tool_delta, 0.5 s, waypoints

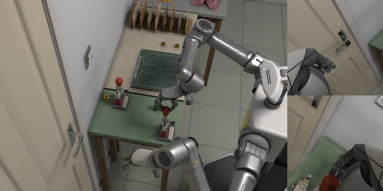R 123 1394 1003, -2 100 -3, -97 -1 22, 30, tips 15 27 134, 26 74 136, 6 73 135, -11 47 60. L 5 1192 582, 0 100 0, 92 0 -38, 104, tips 9 10 133, 25 -112 135, 6 -113 135, -11 -113 131. Base. Camera 1566, 1 79 61, 100 -1 0

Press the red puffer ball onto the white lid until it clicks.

R500495505500500500485t503536486i497478493m500484493r500500500 L500500500 B500500500
